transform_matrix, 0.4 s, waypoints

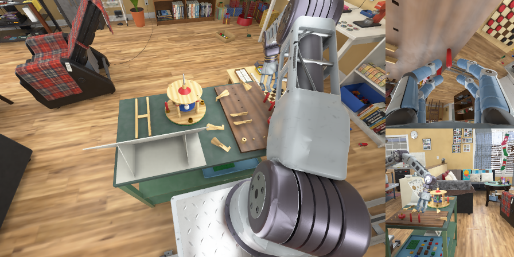R 799 -401 123, -32 -19 -93, 50 -87 0, 28, tips 18 -22 147, 18 22 147, -18 22 147, -18 -22 147. Base. Camera 230 174 703, 55 -13 -82, -22 -98 0
matrix: 0.808 0.495 -0.319 0.799 0.459 -0.869 -0.186 -0.401 -0.369 0.004 -0.929 0.123; gripper: 0.028; thumb: 0.018 -0.022 0.147; index: 0.018 0.022 0.147; middle: -0.018 0.022 0.147; ring: -0.018 -0.022 0.147
base: 0.000 0.000 0.000

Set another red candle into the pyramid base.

matrix: 0.808 0.496 -0.318 0.800 0.460 -0.868 -0.186 -0.400 -0.369 0.004 -0.930 0.101; ring: -0.018 -0.021 0.147
